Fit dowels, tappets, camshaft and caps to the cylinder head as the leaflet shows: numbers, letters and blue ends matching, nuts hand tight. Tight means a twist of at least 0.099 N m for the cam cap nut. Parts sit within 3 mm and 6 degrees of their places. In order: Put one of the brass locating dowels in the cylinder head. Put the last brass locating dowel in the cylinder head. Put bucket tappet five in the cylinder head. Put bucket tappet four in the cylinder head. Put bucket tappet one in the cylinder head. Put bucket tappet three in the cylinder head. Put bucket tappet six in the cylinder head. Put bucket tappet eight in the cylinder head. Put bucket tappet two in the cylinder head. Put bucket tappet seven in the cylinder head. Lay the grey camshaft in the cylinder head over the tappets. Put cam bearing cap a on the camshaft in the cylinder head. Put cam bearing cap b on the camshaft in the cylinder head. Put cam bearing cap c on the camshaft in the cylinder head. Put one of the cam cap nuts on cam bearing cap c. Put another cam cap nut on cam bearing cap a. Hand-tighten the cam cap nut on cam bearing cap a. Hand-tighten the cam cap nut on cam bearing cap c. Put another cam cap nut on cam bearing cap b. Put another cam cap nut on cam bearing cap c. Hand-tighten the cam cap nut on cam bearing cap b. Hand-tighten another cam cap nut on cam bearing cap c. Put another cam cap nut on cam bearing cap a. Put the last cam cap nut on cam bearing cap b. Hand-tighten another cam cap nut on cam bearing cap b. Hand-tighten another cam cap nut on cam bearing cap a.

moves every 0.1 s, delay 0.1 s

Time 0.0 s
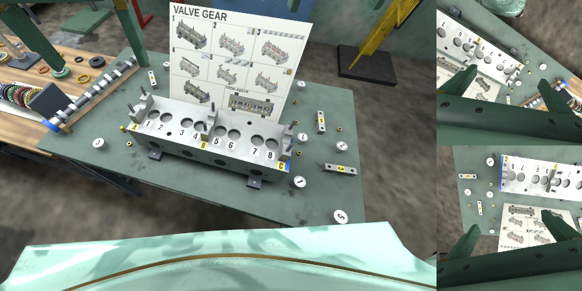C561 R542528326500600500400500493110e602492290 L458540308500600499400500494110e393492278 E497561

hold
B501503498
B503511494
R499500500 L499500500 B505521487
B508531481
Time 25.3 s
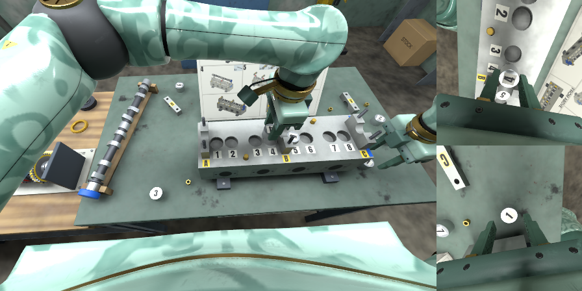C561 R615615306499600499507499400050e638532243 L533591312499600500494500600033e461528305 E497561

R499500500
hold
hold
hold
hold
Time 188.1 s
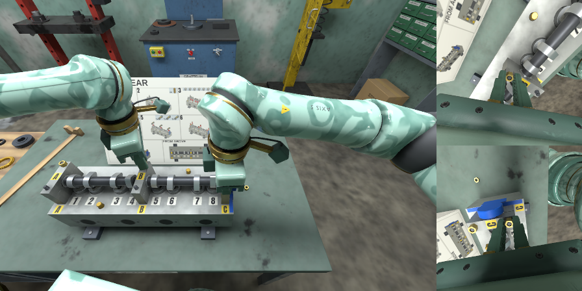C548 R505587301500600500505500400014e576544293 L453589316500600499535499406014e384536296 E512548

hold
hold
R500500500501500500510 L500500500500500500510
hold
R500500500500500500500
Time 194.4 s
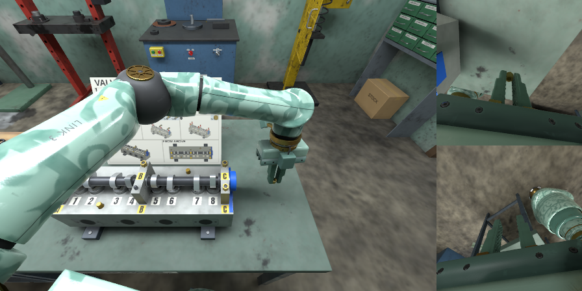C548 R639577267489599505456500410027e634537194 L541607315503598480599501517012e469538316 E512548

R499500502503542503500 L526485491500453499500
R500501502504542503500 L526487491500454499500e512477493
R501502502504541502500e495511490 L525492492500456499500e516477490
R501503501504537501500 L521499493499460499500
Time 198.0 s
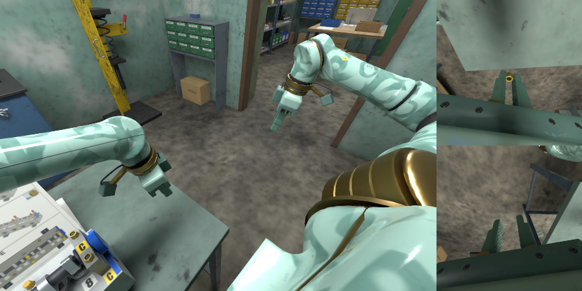C542 R546580367480598507465500406027e608545316 L465604320517598511445500584012e422527254 E455542

B481473546
B479471550
B478469554
B477467557
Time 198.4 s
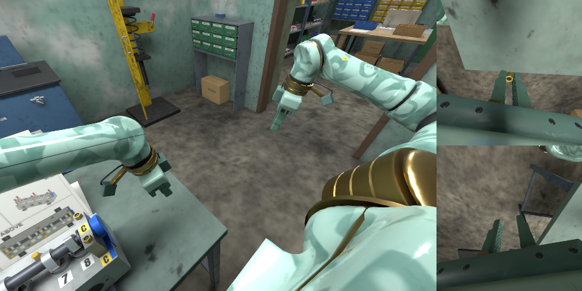C542 R545581367480598507465500406027e608545315 L465604320517598511445500584012e422527254 E455542

B476465559
B475464561
B475463562
B475463564
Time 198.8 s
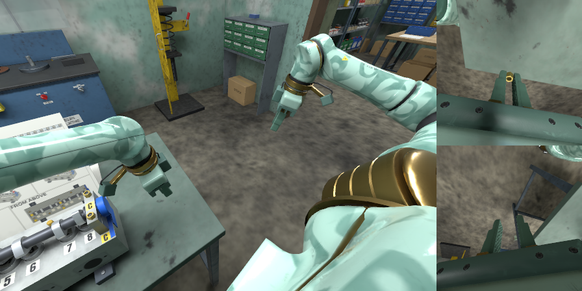C542 R545581367480598507465500406027e608545316 L465604320517598511445500584012e421527254 E455542

B474462565
B474462565
B474462564
B474463564
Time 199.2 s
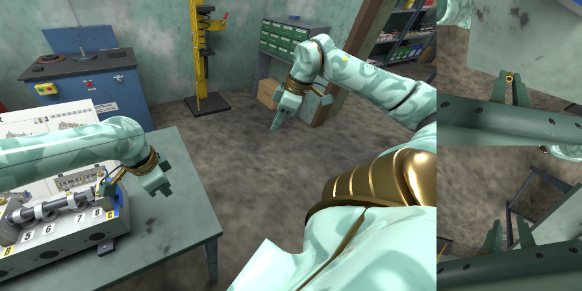C542 R545581367480598507465500406027e608545316 L465604320517598511445500584012e421527254 E455542

B474463563
B475464561
B476466559
B477467557
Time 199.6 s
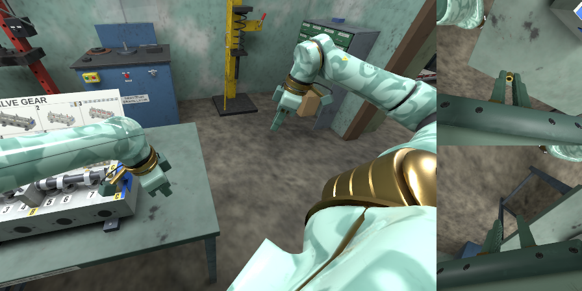C542 R545581367480598507465500406027e608545316 L465604320517598511445500584012e421527254 E455542

B478468553
B480470550
B481473547
B482476543
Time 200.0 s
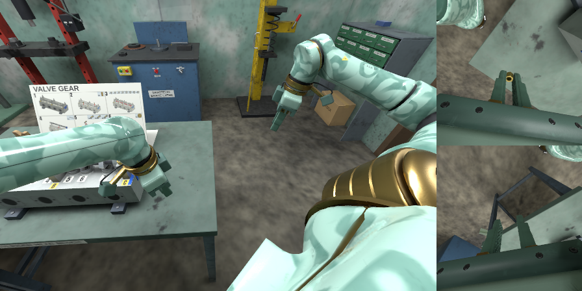C542 R545581367480598507465500406027e608545316 L465604320517598511445500584012e421527254 E455542

B484478538
B486481533
B488484528
B490486524
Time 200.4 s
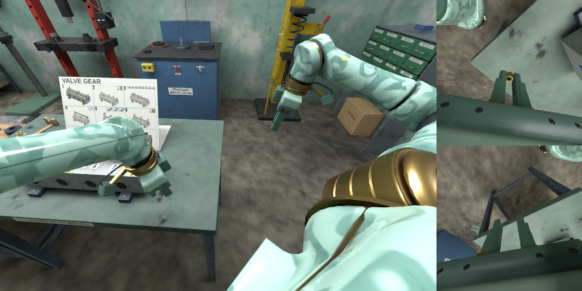C542 R545581367480598507465500406027e608545316 L465604320517598511445500584012e421527254 E455542

B492489519
B494493513
B497496507
hold
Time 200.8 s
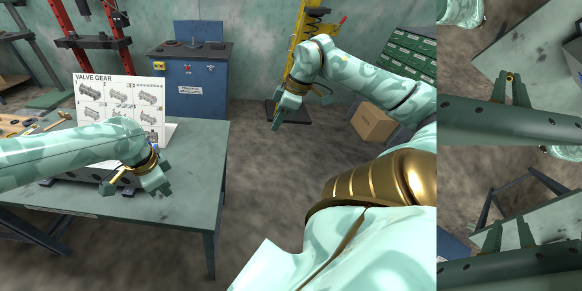C542 R545581367480598507465500406027e608545315 L465604320517598511445500584012e421527254 E455542

B500498501
B499496503
B498494505
B498492506
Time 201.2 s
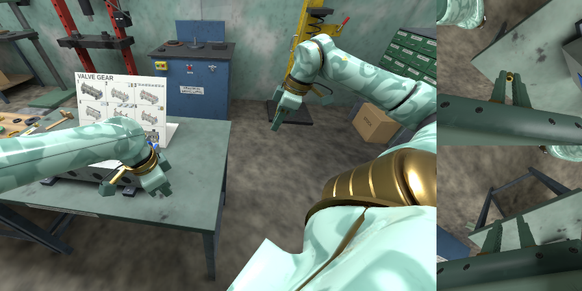C542 R546580367480598507465500406027e609545316 L465604320517598511445500584012e422527254 E455542

B497489508
B497487510
B496484511
B495482513
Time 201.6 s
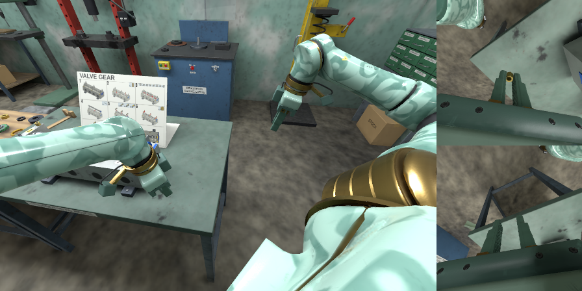C542 R545581367480598507465500406027e608545316 L465604320517598511445500584012e421527254 E455542

B495480515
B495478516
B494476517
B493473519
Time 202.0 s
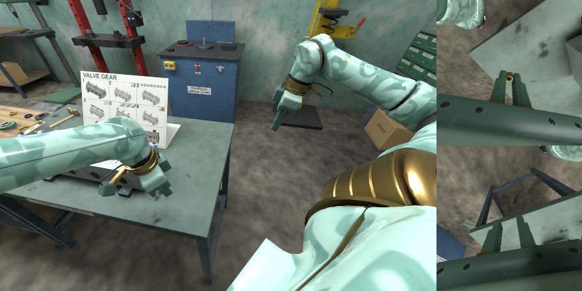C542 R545580367480598507465500406027e608545316 L465604320517598511445500584012e421527254 E455542

B493471521
B492470522
B492468523
B492466525
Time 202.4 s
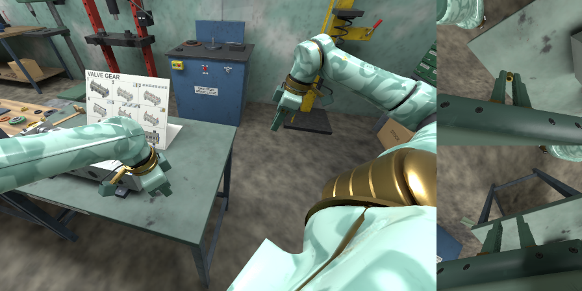C542 R545581367480598507465500406027e608545315 L465604320517598511445500584012e421527254 E455542

B491465526
B491463527
B491461528
B490460529
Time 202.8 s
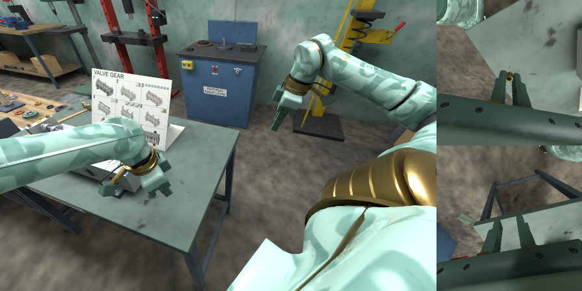C542 R545580367480598507465500406027e608545316 L465604320517598511445500584012e421527254 E455542

B490459530
B490458531
B490457532
B489456533
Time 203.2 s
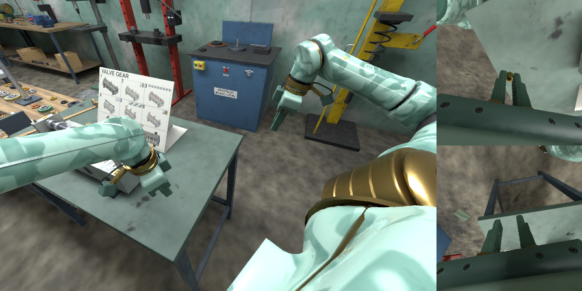C542 R545580367480598507465500406027e608545316 L465604320517598511445500584012e421527254 E455542

B489455533
B489454533
B489453534
B489453534
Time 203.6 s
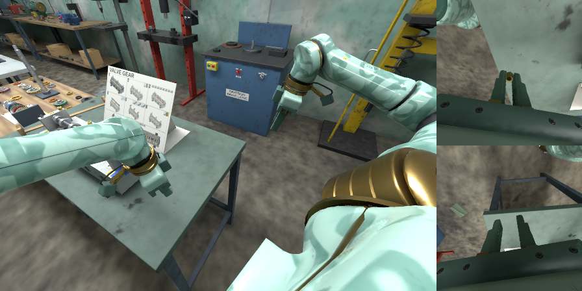C542 R545580367480598507465500406027e608545316 L465604320517598511445500584012e421527254 E455542

B489452534
B489452535
B489452535
B488452535
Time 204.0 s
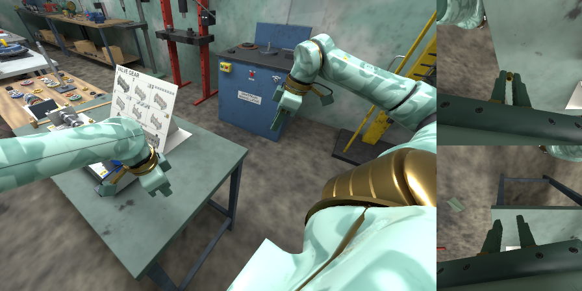C542 R545581367480598507465500406027e608545316 L465604320517598511445500584012e421527254 E455542

B488453535
B489453535
B489453534
B489453534
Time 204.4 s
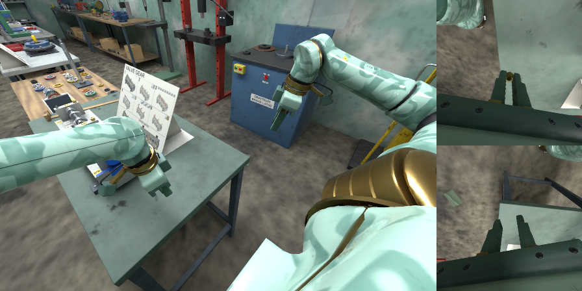C542 R545580367480598507465500406027e608545316 L465603320517598511445500584012e421527254 E455542

B489454533
B489455533
B490455533
B490456532
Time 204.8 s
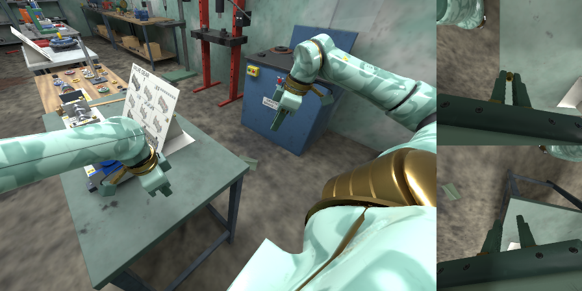C542 R545581367480598507465500406027e608545316 L465604320517598511445500584012e421527254 E455542

B490458531
B490459530
L500499499 B490460529
B490461528
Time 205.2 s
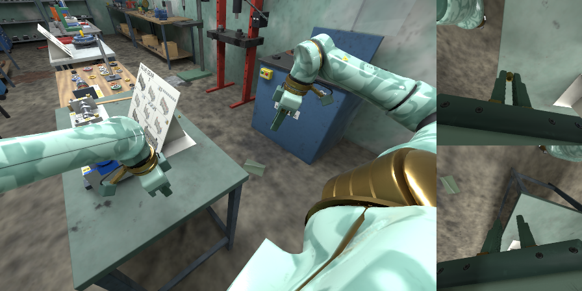C542 R545581367480598507465500406027e608545316 L465604320517598511445500584012e421527254 E455542

B491462527
B491464526
B492466525
B492468524
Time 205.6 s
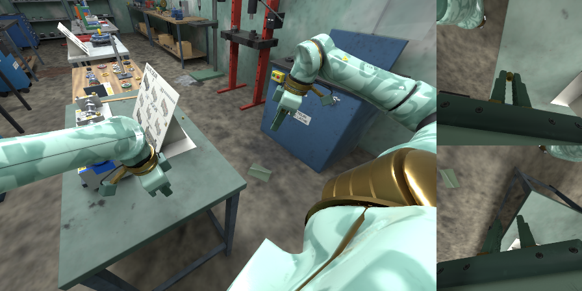C542 R545581367480598507465500406027e608545315 L465604320517598511445500584012e421527254 E455542

B492470522
B493471521
B494473519
B494475518
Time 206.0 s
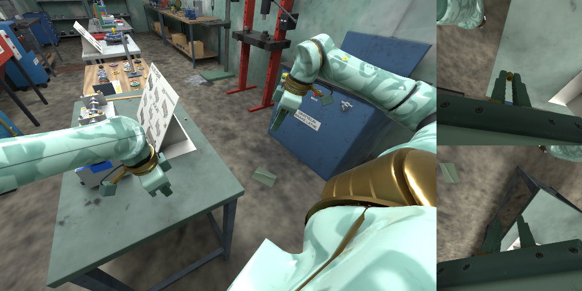C542 R545581367480598507465500406027e608545316 L465603320517598511445500584012e421527254 E455542

B494478517
B495480515
B495482513
B496484512
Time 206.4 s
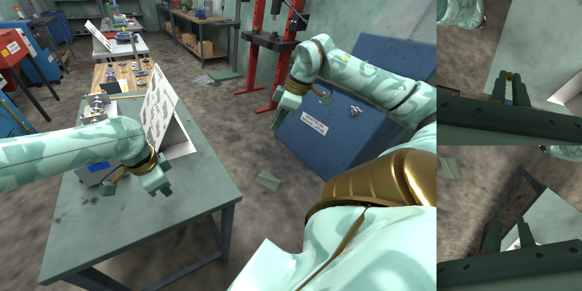C542 R545581367480598507465500406027e608545316 L465603320517598511445500584012e421527254 E455542

B496486510
B497488508
B498491507
B498494505
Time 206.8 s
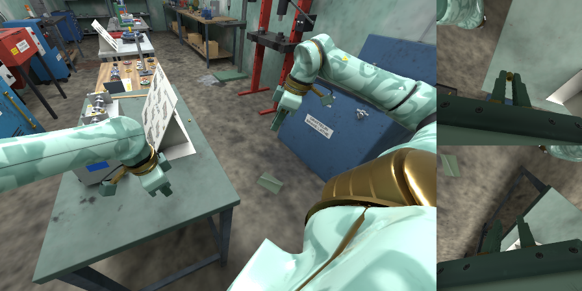C542 R545581367480598507465500406027e608545316 L465603320517598511445500584012e421527254 E455542

B499496503
B500498501
B499498502
B498496504
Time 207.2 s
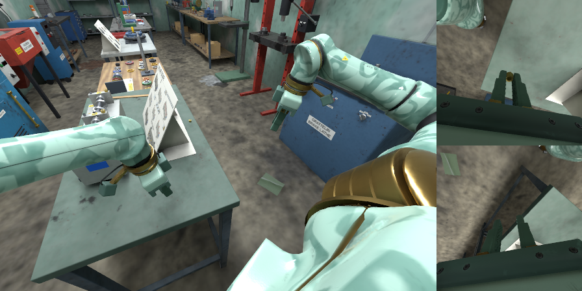C542 R545581367480598507465500406027e608545316 L465603320517598511445500584012e421527254 E455542

B497493508
B496490511
B495487515
B494484519
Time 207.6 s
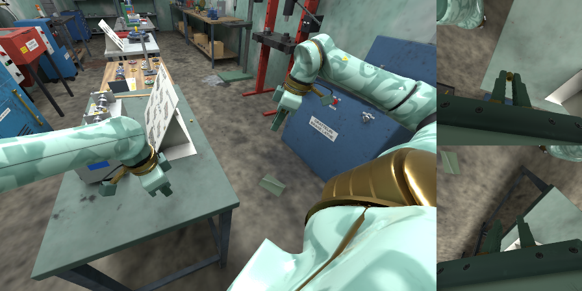C542 R545580367480598507465500406027e608545316 L465603320517598511445500584012e422527254 E455542

B493481522
B491478525
B490475529
B490473532
